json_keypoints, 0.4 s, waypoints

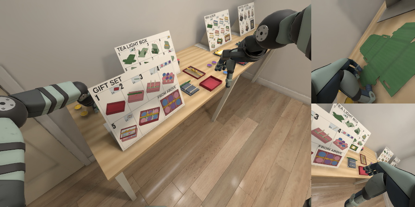R 525 -233 301, 0 0 -100, 100 0 0, 81, tips 13 -10 103, 18 89 104, 3 90 105, -11 90 102. L 646 342 1, 1 -1 -100, -88 -47 0, 27, tips 13 -12 91, 13 -67 91, 5 -37 58, -9 -33 52. Base. Head 0 46. Camera 135 1 568, 69 0 -72, 0 -100 0
{"right": {"points": [525.6, -233.2, 421.2, 475.0, -233.4, 301.3, 575.6, -233.4, 301.1], "thumb": [12.5, -10.3, 103.3], "index": [17.8, 89.0, 104.3], "middle": [3.3, 89.6, 105.3], "ring": [-10.5, 89.9, 102.2]}, "left": {"points": [645.2, 342.7, 120.9, 624.9, 331.0, 0.9, 666.7, 353.0, 1.0], "thumb": [13.0, -12.0, 91.0], "index": [13.1, -66.7, 91.4], "middle": [5.3, -37.0, 58.1], "ring": [-8.7, -33.3, 52.3]}, "base": [0.0, 0.0, 0.000], "head": [0.000, 0.801]}

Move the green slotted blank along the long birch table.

{"right": {"points": [525.0, -233.1, 421.6, 474.7, -233.2, 301.6, 575.3, -233.2, 301.5]}, "left": {"points": [645.5, 342.5, 140.9, 631.5, 334.5, 20.9, 660.1, 349.5, 20.9], "thumb": [13.2, -18.3, 89.9], "index": [14.1, -59.3, 89.5], "middle": [5.3, -37.0, 55.4], "ring": [-8.7, -33.3, 49.9]}, "base": [0.0, 0.7, 0.000]}
